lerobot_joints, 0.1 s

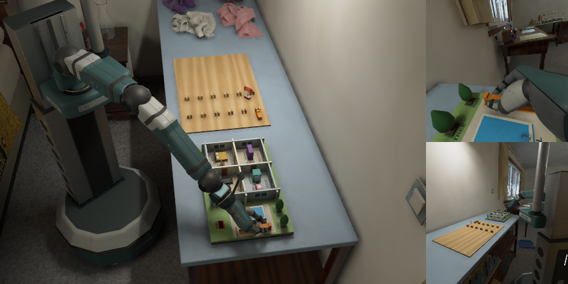R joints -8 84 44 -8 66, 892 158 42, 49 63 -61, 78 -62 -1, 4, tips 15 33 124, 16 59 125, 7 45 63. Torso joints 668. Base. Camera 1306 -474 1214, -50 48 -72, 69 73 0
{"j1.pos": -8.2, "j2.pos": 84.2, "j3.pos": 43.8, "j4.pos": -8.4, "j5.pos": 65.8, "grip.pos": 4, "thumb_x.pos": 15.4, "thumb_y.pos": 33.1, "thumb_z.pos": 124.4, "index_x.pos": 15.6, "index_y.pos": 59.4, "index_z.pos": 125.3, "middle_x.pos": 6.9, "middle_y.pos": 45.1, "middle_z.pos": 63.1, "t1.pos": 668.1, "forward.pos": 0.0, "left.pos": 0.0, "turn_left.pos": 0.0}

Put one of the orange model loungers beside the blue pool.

{"j1.pos": -8.3, "j2.pos": 84.6, "j3.pos": 43.4, "j4.pos": -8.3, "j5.pos": 65.9, "grip.pos": 0, "thumb_x.pos": 16.1, "thumb_y.pos": 40.5, "thumb_z.pos": 122.4, "index_x.pos": 16.5, "index_y.pos": 51.7, "index_z.pos": 122.7, "middle_x.pos": 6.8, "middle_y.pos": 45.0, "middle_z.pos": 62.9, "t1.pos": 668.0, "forward.pos": 0.0, "left.pos": 0.0, "turn_left.pos": 0.0}
